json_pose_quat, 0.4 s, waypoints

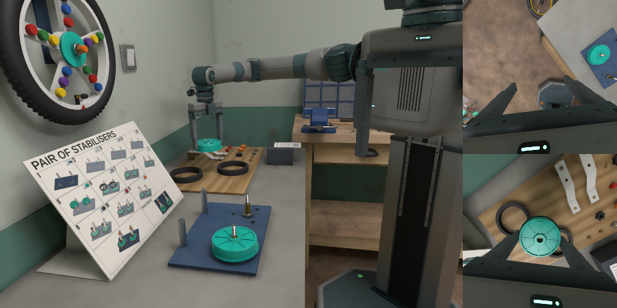R 467 -540 128, 1 0 -100, -99 -11 0, 103. L 563 299 304, 0 0 -100, 26 -97 0, 128. Base. Camera 978 519 442, -48 -83 -29, -86 51 -4
{"right": {"position": [0.467, -0.540, 0.128], "rotation": [0.000, -0.745, 0.667, -0.003], "gripper": 0.103}, "left": {"position": [0.563, 0.299, 0.304], "rotation": [0.002, -0.992, -0.130, -0.001], "gripper": 0.128}, "base": [0.000, 0.000, 0.000]}

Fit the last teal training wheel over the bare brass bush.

{"right": {"position": [0.498, -0.384, 0.136], "rotation": [0.002, -0.829, 0.559, 0.001], "gripper": 0.093}}
